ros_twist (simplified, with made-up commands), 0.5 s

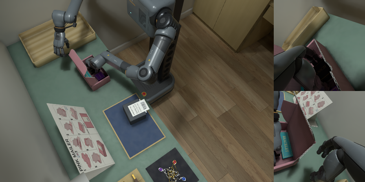R 593 -168 962, -2 -1 -100, 76 65 -2, 54, tips 17 12 124, 27 82 125, 6 82 125, -16 82 121. L 489 -45 806, 15 0 -99, -3 100 0, 62, tips 16 -7 124, 27 -86 125, 6 -86 125, -13 -40 66. Base. Camera 685 800 2063, -25 -37 -90, -82 57 -1

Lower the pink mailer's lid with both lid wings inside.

right_twist: {linear: {x: 0.000, y: 0.000, z: 0.000}, angular: {x: 0.00, y: 0.00, z: 0.00}}
right_gripper: {position: 0.054}
right_thumb: {thumb_x: 0.000, thumb_y: 0.000, thumb_z: 0.000}
right_index: {index_x: 0.000, index_y: 0.000, index_z: 0.000}
right_middle: {middle_x: 0.000, middle_y: 0.000, middle_z: 0.000}
right_ring: {ring_x: 0.000, ring_y: 0.000, ring_z: 0.000}
left_twist: {linear: {x: 0.003, y: 0.087, z: 0.128}, angular: {x: -0.24, y: -0.02, z: 0.24}}
left_gripper: {position: 0.062}
left_thumb: {thumb_x: 0.000, thumb_y: 0.000, thumb_z: 0.000}
left_index: {index_x: 0.000, index_y: 0.000, index_z: 0.000}
left_middle: {middle_x: 0.000, middle_y: 0.000, middle_z: 0.000}
left_ring: {ring_x: 0.000, ring_y: 0.000, ring_z: 0.000}
cmd_vel: {linear: {x: 0.000, y: 0.000}, angular: {z: 0.000}}
